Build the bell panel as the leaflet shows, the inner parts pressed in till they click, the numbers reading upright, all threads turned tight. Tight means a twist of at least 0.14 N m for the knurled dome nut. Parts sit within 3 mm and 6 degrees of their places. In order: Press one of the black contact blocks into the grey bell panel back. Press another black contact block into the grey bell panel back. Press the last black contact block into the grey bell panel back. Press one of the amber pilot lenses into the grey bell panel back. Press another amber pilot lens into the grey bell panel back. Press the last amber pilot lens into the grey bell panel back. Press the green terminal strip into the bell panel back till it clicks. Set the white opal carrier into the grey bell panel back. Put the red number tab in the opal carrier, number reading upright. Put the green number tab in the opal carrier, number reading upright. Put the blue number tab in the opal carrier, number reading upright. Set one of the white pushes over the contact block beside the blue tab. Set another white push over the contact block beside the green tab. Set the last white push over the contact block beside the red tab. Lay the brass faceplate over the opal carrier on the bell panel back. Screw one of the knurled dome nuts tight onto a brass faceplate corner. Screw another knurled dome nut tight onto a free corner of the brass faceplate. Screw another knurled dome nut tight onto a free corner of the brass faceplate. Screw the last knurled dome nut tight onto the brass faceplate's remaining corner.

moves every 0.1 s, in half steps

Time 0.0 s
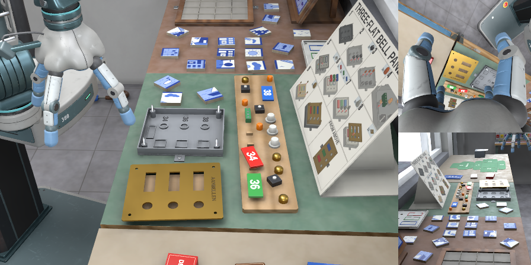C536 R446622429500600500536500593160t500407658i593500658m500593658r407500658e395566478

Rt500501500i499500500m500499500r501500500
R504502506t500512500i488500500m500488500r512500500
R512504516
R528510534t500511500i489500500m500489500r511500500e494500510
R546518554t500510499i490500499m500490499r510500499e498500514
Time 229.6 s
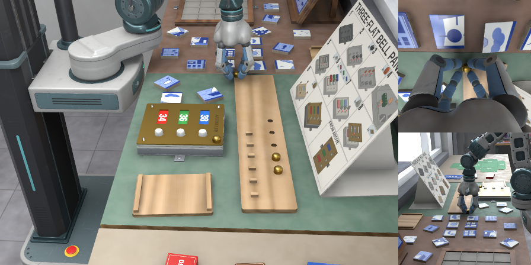C536 R522678556506600493568491427025t500479657i522500657m500522657r478500657e466567578

R502500500
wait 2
Rt500504500i495500500m500495500r505500500
hold
Rt500504500i495500500m500495500r505500500
Rt500505500i495500500m500495500r505500500
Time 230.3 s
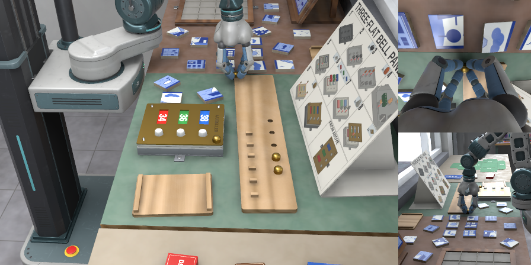C536 R523678556507600493568490427017t500482657i519500658m500519658r482500658e466567578

Ri499500500m500499500r505500500
Rt500501500i497500499m500497499r502500499
Rt500503498i492500496m500492496r507500496
Rt500506496i487500493m500487493r511500493
Ri488500494m500488494r511500494
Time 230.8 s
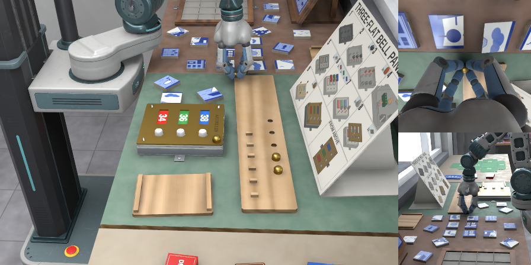C536 R523678556507600493568490427014t500484657i517500658m500517658r484500657e466567578

R500498500i489500495m500489495r510500495
R498488498500496500500
R498470494500492500500i489500495
R496456482500472502500m500489494e476498508
R490452462500438506500
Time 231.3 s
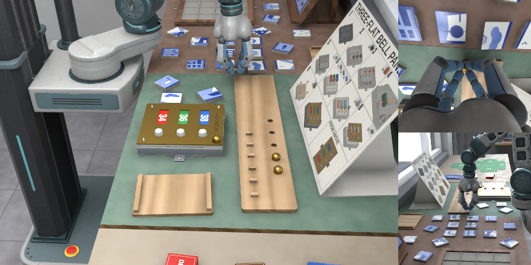C536 R522672555507600494575491434014t500484657i517500657m500517657r484500657e462566579

R484462446500412508500t500506497i488500494m500487494r512500494
R483482434500398508500m500488494
R481496434502392508500
R481500434502388508500
R481500432502388506500
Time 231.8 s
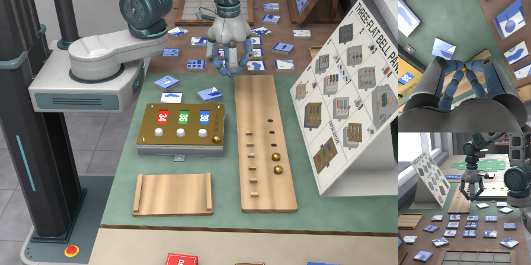C536 R517667538503600499598497521013t500485657i517500657m500517657r484500657e462566572

R483500434504390504500
R481500434504390502500
R481500432504390502500
R481500432506390500500e516500450
R483500434506388498500e516500448
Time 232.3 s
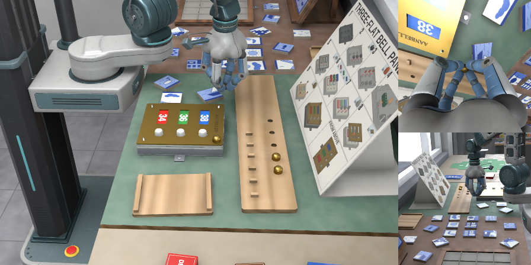C536 R512667520499600505534496594013t500485657i517500657m500517657r484500657e466566558

R483500436508392498500e512500446
R483500440508400496500
R486502454506424496500
R492504476502458498500
R498504492500482500500
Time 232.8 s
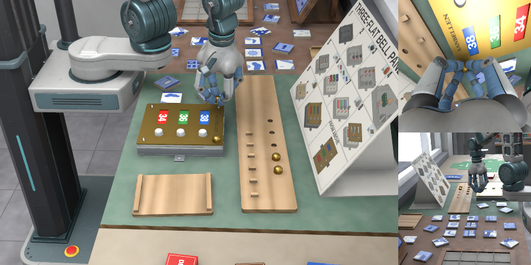C536 R509668507496600509460490591013t500485657i517500657m500517657r484500657e469566546

R500504498
hold
hold
R500500500
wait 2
R500504500500490500500
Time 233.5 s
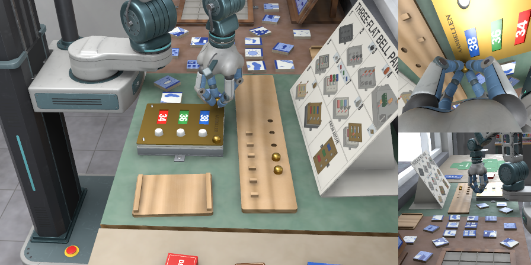C536 R509668507495600508457490590013t500485657i517500657m500517657r484500657e469566546

R502508500500480500500
R502510498500476500500i487501493r512501494
R500510498500480500500
R500508500500498500500
R500506502500524498500i488501494r512501494
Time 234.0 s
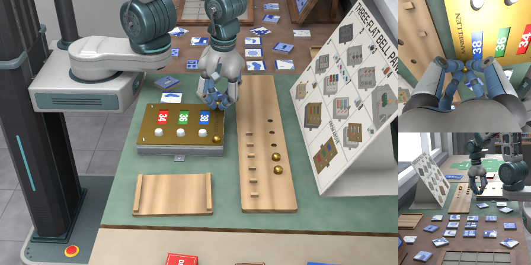C536 R509671507494600508445490583013t500485656i516500657m500517657r484500657e470566544

R498504502496558498500
R496500502492588498500
R498500502490604500500
R498500502492610500500
R498500502492612502500
